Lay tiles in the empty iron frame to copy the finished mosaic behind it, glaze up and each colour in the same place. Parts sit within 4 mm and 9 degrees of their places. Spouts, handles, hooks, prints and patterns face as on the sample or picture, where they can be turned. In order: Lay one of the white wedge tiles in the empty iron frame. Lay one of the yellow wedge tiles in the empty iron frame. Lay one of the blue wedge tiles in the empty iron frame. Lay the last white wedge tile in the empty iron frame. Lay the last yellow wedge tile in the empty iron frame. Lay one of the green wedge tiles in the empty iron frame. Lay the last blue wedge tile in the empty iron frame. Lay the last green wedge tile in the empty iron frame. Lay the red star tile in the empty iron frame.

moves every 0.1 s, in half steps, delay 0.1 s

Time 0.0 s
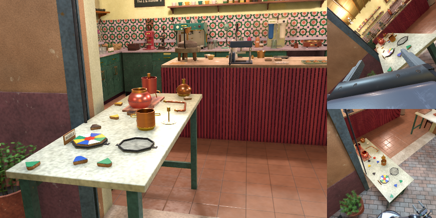C516 R363562458542507591580544460110e307499455

hold
B500499501
B501496503
B503491506
B505486510
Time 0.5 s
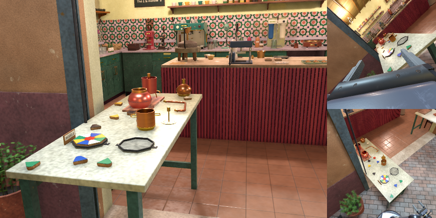C516 R364562457541507591581544460110e308499455

R502500499 B506482514
B507478517
B509474519
B510470522
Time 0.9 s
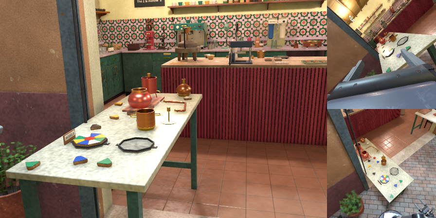C516 R371562455537507593582544464110e314499450

B511466525
B513463528
B515459531
B516455534
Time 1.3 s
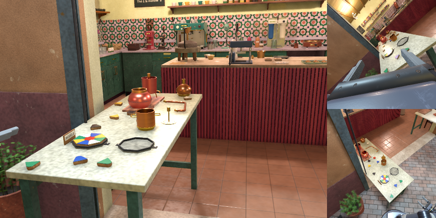C516 R383561450530506595585544471110e326499442

B517452536
B518450538
B519446541
B520443543
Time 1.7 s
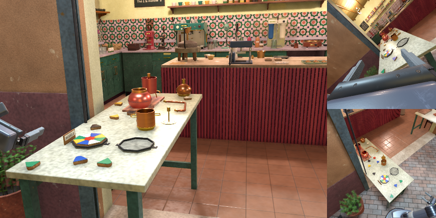C516 R402561446519507598588544481110e345499432

B521441544
B523439546
B523437548
B523436549
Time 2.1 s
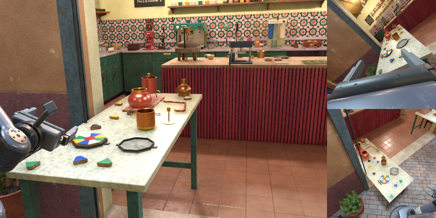C516 R425562444505506600590544493110e371499422

B524434550
B525433550
B525432551
B526431553
